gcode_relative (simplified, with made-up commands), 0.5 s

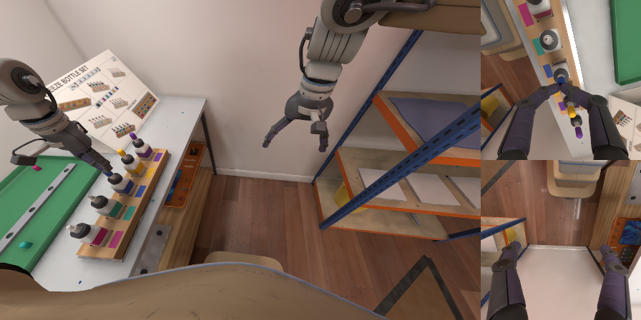R 397 -102 1070, 0 0 -100, 0 100 0, 126, tips 0 -74 146, 0 74 147. L 305 411 1019, 0 1 -100, 23 97 1, 0, tips 0 7 145, 0 -8 146. Base. Camera 93 7 1379, 61 7 -79, 11 -99 0

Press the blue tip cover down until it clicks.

T1 G91 G1 X0.6 Y1.4 Z0.0
T2 G91 G1 X3.6 Y28.9 Z31.2 A3.5 B-1.1 C-7.7 S20.9
T2 M100 (thumb) 0.0 18.9 2.3
T2 M100 (index) 0.0 -21.6 3.8
